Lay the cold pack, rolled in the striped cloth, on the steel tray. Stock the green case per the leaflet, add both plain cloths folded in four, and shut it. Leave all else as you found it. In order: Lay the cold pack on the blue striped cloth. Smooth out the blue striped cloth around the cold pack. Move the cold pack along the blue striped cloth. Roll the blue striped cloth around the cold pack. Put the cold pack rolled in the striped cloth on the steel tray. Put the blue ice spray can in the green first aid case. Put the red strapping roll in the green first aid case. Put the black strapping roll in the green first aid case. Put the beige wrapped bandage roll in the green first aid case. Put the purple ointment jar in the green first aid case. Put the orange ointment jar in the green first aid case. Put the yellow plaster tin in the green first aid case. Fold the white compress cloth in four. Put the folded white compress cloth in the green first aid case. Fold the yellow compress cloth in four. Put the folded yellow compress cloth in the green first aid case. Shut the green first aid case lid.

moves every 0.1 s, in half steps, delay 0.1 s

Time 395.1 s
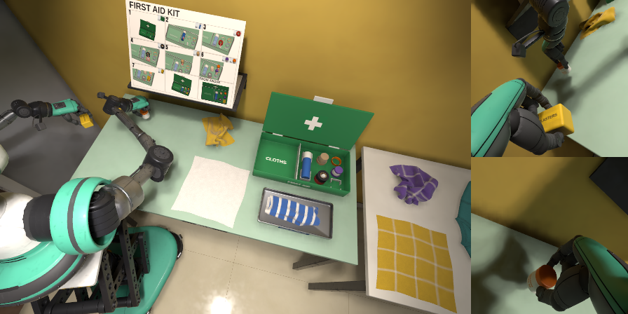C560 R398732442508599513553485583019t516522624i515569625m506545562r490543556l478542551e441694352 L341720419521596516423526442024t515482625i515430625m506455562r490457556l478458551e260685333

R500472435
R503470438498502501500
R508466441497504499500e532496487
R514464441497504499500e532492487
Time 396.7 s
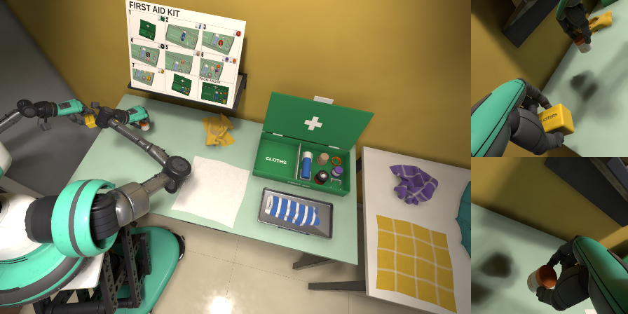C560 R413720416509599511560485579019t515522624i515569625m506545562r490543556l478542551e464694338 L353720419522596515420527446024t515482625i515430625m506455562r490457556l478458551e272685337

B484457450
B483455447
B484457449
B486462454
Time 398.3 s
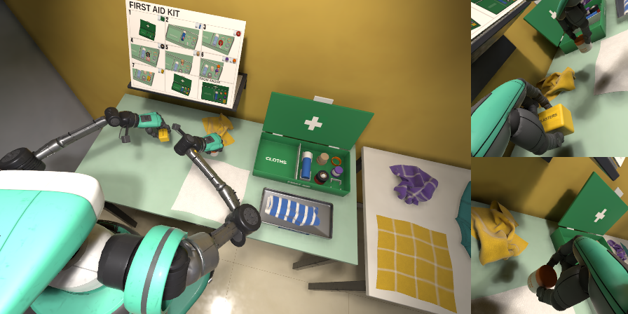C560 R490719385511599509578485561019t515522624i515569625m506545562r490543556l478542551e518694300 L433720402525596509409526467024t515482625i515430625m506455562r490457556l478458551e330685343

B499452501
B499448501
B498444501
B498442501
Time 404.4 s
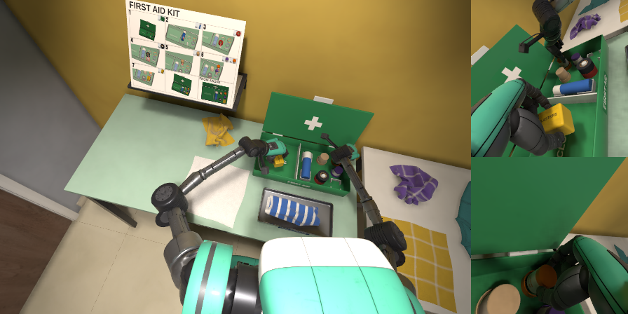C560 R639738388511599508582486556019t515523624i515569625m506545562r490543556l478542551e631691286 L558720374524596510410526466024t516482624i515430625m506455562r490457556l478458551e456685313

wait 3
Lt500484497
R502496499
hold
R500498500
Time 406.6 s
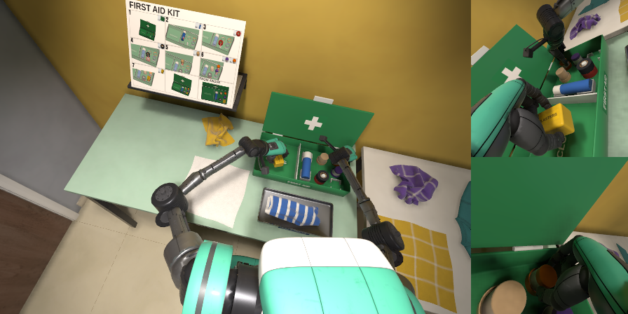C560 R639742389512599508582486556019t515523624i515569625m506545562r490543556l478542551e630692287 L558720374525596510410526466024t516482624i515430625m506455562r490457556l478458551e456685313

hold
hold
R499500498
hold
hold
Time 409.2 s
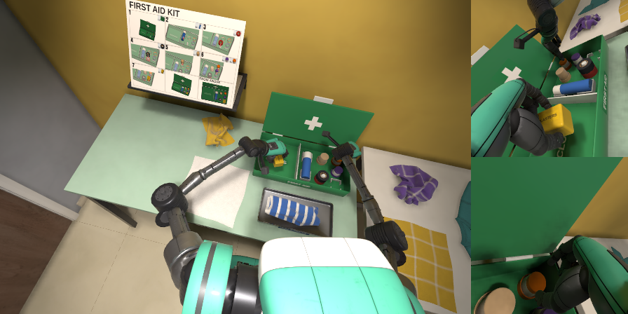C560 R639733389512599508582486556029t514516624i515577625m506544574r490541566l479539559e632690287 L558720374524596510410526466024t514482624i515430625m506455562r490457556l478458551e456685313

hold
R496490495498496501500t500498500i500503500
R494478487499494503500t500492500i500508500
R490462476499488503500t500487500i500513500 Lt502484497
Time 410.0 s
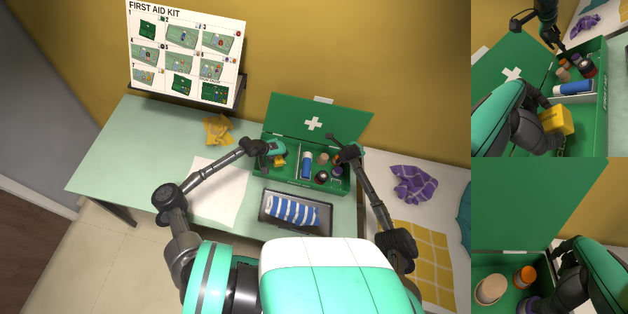C560 R635723381509599508573488567052t514501624i515593626m506544574r490540566l479539560e642691278 L558720374525596510410526466024t515482624i515430625m506455562r490457556l478458551e456685313

R471484449496470501500e542496455
R470486447496470501500
R469488445499470503500
R468488441499472503500
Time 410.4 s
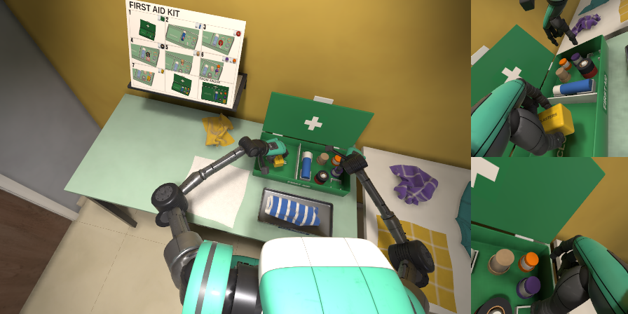C560 R630720371507599509559489580053t514500624i515593626m506544574r490540566l479539560e648690271 L558720374525596510410526466024t516482624i515430625m506455562r490457556l478458551e456685313

R465488440498472501500
R463492438496470501500
R462492435496470501500
R460494431499472503500
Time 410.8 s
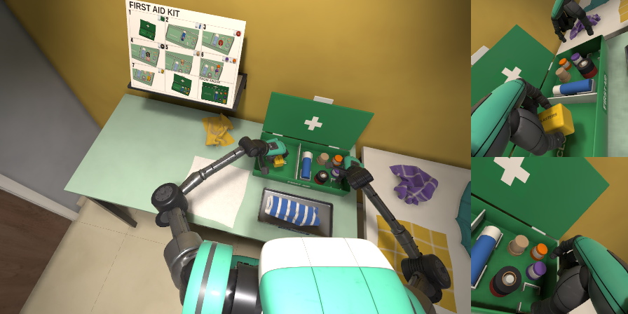C560 R622718359505599509541490591053t514500624i515593626m506544574r490540566l479539560e655689260 L558720374525596510410526466024t516482624i515430625m506455562r490457556l478458551e456685313

R458496430499472503500e532474450
R457496426496470501500
R457496426496472501500
R464498442499478503500
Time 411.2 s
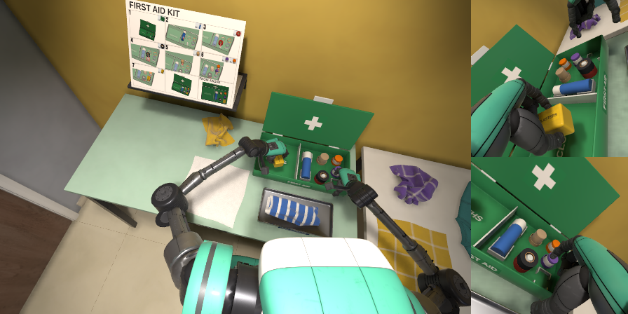C560 R613717342502600509519491598053t514500624i515593626m506544574r490540566l479539560e662683247 L558720374525596509410526466024t516482624i515430625m506455562r490457556l478458551e456685313

R477500463499486503500
R490500482
hold
hold
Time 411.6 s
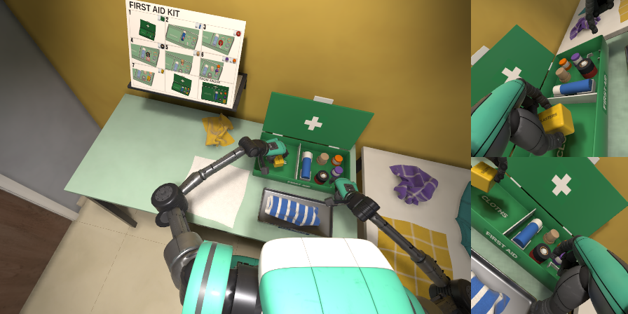C560 R608717335501600509510491599053t514500624i515593626m506544574r490540566l479539560e664681244 L558720374525596510410526466024t516482624i515430625m506455562r490457556l478458551e456685313

hold
R500500500 B500500499
B500500491
B500500476
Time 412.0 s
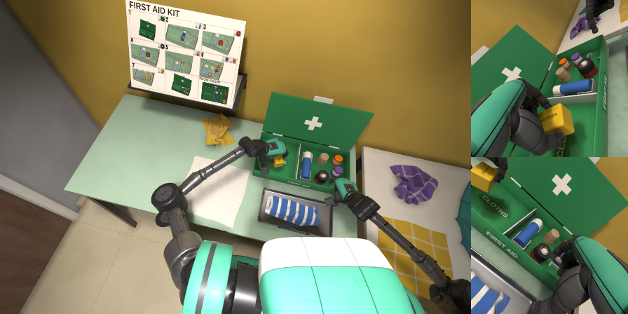C560 R609717335501600508511492599053t514500624i515593626m506544574r490540566l479539560e664681243 L558720374525596509410526466024t516482624i515430625m506455562r490457556l478458551e457685314

B499501460
B499501447
B499501437
B499501432
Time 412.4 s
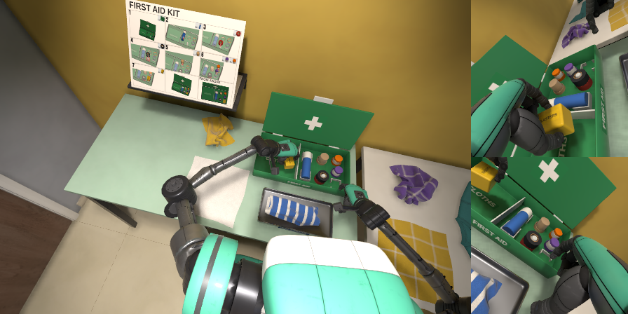C560 R619717327501600508521492597053t514500624i515593626m506544574r490540566l479539560e664681231 L573720371525596507407526476024t516482624i515430625m506455562r490457556l478458551e465685322

B499502433
B499502439
B499501449
B499500463
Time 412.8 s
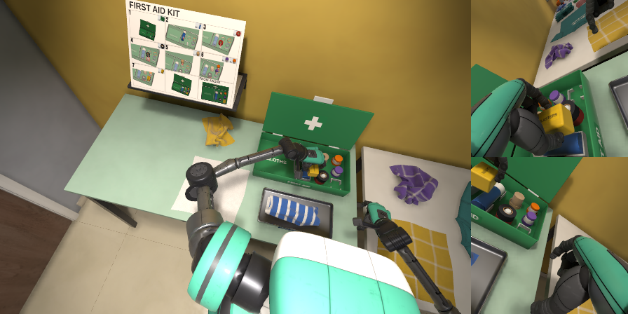C560 R634717310503600508539492592053t514500624i515593626m506544574r490540566l479539560e660681207 L598720362526597502404526495024t516482624i515430625m506455562r490457556l478458551e483685334

B500500480
hold
hold
hold
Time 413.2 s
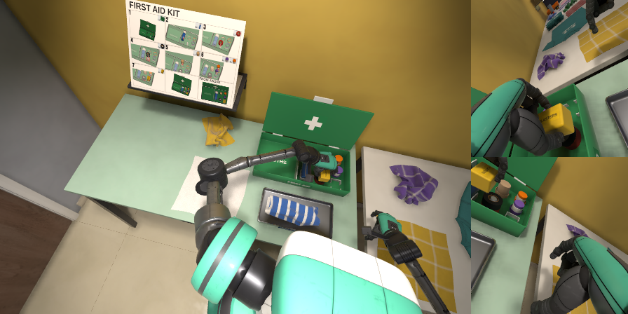C560 R639717303503600507546492588053t514500624i515593626m506544574r490540566l479539560e658681198 L606720357526597500403526501024t516482624i515430625m506455562r490457556l478458551e490685338

hold
hold
L506498498
L515500499
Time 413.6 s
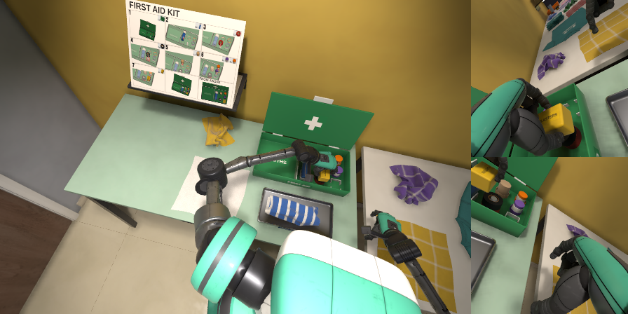C560 R639717303503600507546492589053t514500624i515593626m506544574r490540566l479539560e658681198 L606720357526596500404526501024t516482624i515430625m506455562r490457556l478458551e490685338

L529502499500502500500
L541502497500504500500
L544504494500504500500
L542506495500504500500
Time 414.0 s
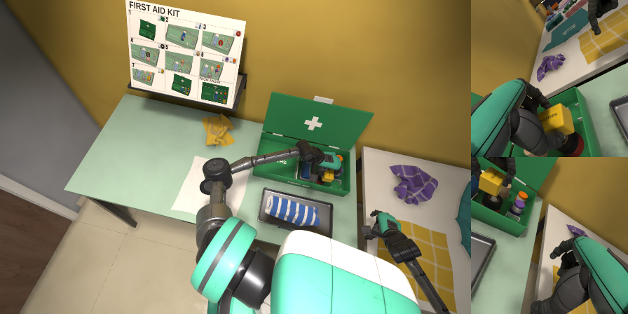C560 R639717303503600507546492589053t514500624i515593626m506544574r490540566l479539560e658681198 L613720357526596499404526503024t516482624i515430625m506455562r490457556l478458551e498686338

L539506498500504500500
L539508498
L539510496500502500500
L537514496
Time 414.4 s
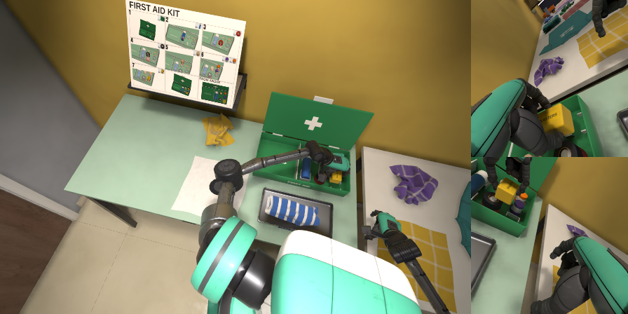C560 R639717303503600507546492589053t514500624i515593626m506544574r490540566l479539560e658681198 L622722356526597498404526505024t516482624i515430625m506455562r490457556l478458551e507686337

L537520496
L535526497
L525530498t500484497
L513534500
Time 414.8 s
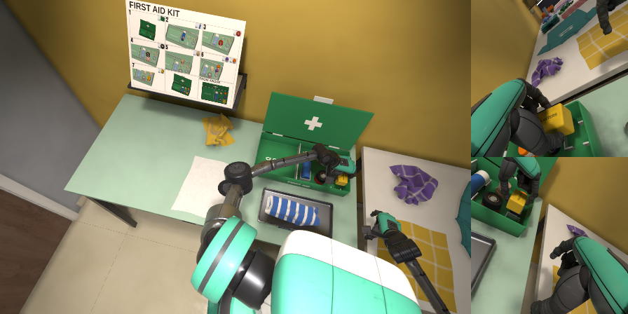C560 R639717303503600507546492589053t514500624i515593626m506544574r490540566l479539560e658681198 L629727355526597498404526506024t516482624i515430625m506455562r490457556l478458551e515688335

L504538501
L502540499
L500530500
L500520500
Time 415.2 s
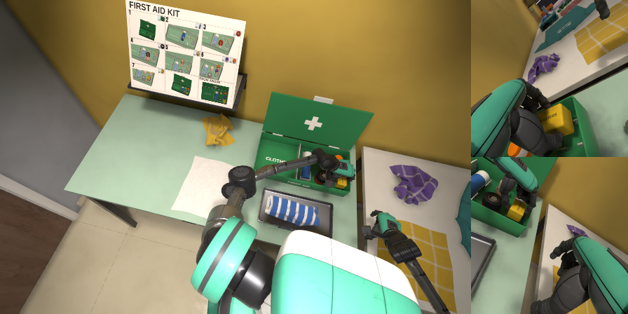C560 R639717303503600507546492589053t514500624i515593626m506544574r490540566l479539560e658681198 L630735355526597498404526506024t515482624i515430625m506455562r490457556l478458551e516691333

L500508500
L500502500
hold
hold
hold
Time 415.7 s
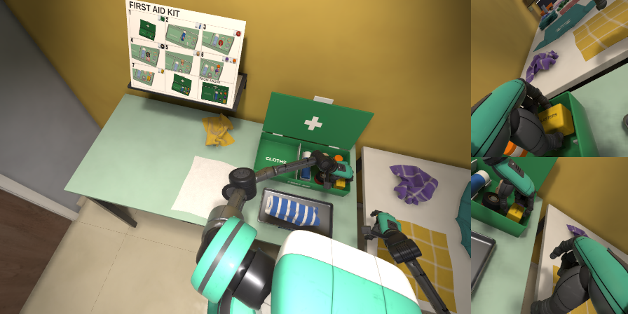C560 R639717303503600507546492589053t514500624i515593626m506544574r490540566l479539560e658681198 L630737356526597498404526506024t515482624i515430625m506455562r490457556l478458551e516691332

L500500500
L500504500
L500506500
L500508500
L502508499500502500500
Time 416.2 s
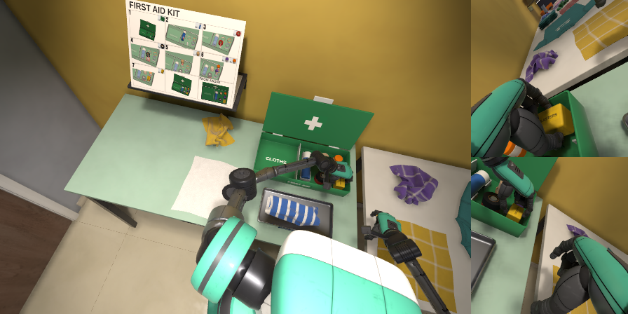C560 R639717303503600507546492589053t514500624i515593626m506544574r490540566l479539560e658681198 L631738356526597498404526506024t515482624i515430625m506455562r490457556l478458551e517692332

L502510499
L500510500
L498510501
L500508500
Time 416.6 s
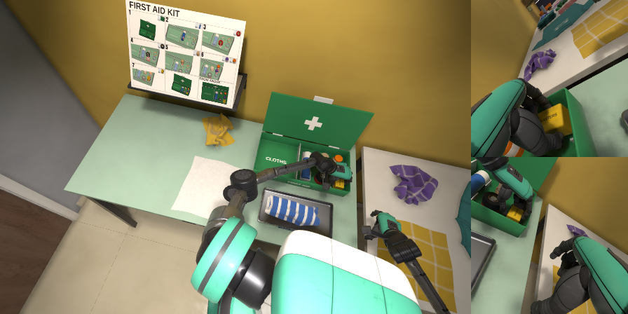C560 R639717303503600507546492589053t514500624i515593626m506544574r490540566l479539560e658681198 L631741356526597498404526507024t515482624i515430625m506455562r490457556l478458551e517693331

L500508500
L499508498
L499510498
L500512500
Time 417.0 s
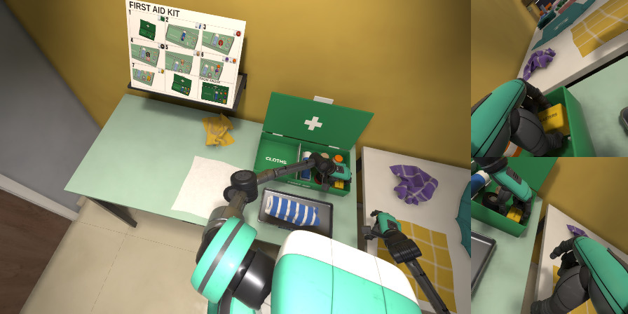C560 R639717303503600507546492589053t514500624i515593626m506544574r490540566l479539560e658681198 L631742355526597498404526507023t515481624i516431625m506455562r490457556l478458551e518693331

L500512500
L500512500
L500500500
hold
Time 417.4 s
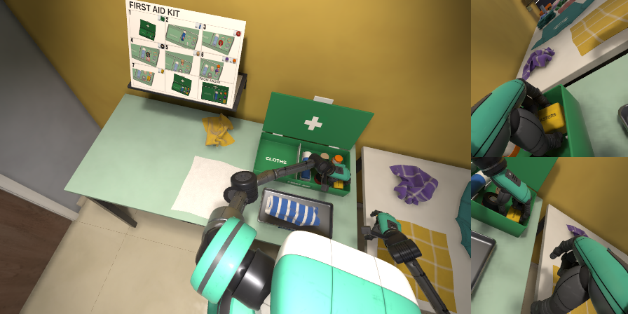C560 R639717303503600507546492589053t514500624i515593626m506544574r490540566l479539560e658681198 L631743355526597498404526507023t514481624i516431625m506455562r490457556l478458551e518694330

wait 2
L500498500
hold
L500498500
L497494499
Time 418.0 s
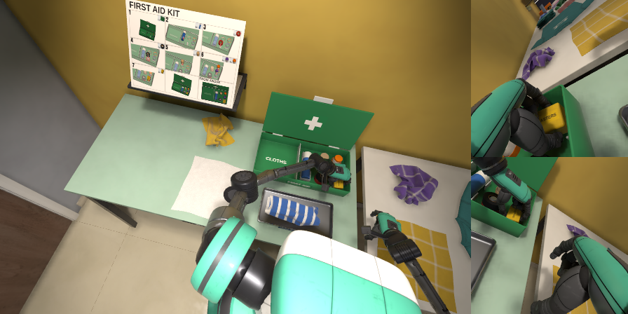C560 R639717303503600507546492589053t514500624i515593626m506544574r490540566l479539560e658681198 L631743356526597498404526507023t514481624i516431625m506455562r490457556l478458551e518693331

L497492497501502502500t503485497
L497494497498504507500
L497498497495504510500
L499500498496506512500
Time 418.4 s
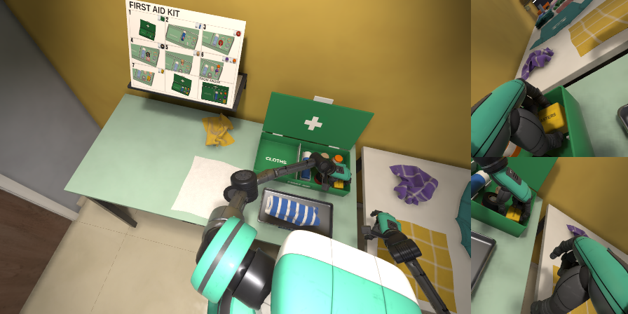C560 R639717303503600507546492589053t514500624i515593626m506544574r490540566l479539560e658681198 L630742355523597497403523508023t516481624i516431625m506455562r490457556l478458551e519692331

L500500500497506511500
L500498500496504508500
hold
hold
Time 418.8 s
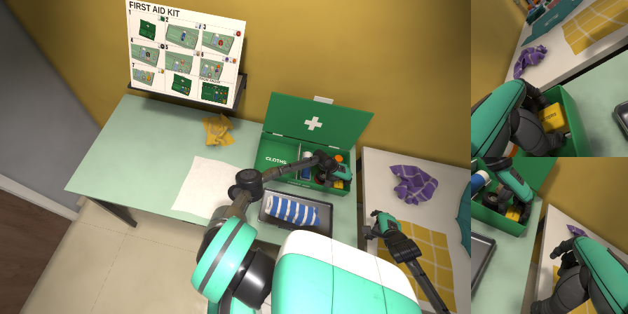C560 R639717303503600507546492589053t514500624i515593626m506544574r490540566l479539560e658681198 L630742355516598493402517511023t516481624i516431625m506455562r490457556l478458551e523690331

L500500500
hold
hold
hold
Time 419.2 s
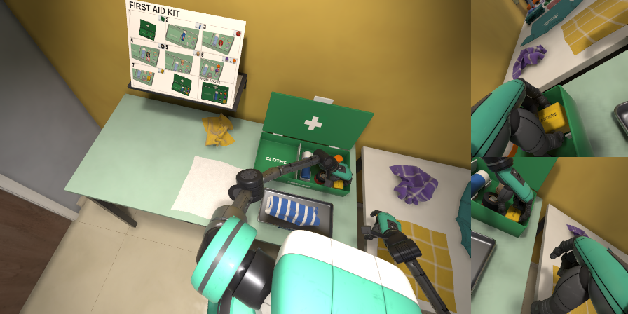C560 R639717303503600507546492589053t514500624i515593626m506544574r490540566l479539560e658681198 L630742355516598493402517511023t516481624i516431625m506455562r490457556l478458551e523690331

L498500501
L498504501
L499508498501500502500
L499508498
L500506500
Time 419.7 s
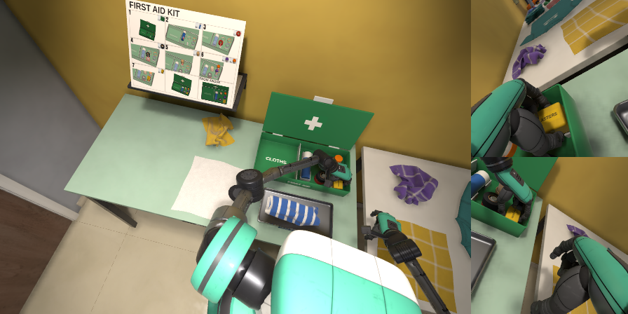C560 R639717303503600507546492589053t514500624i515593626m506544574r490540566l479539560e658681198 L630743355515599493402516511023t516481624i516431625m506455562r490457556l478458551e523690331

hold
hold
L498502501
hold
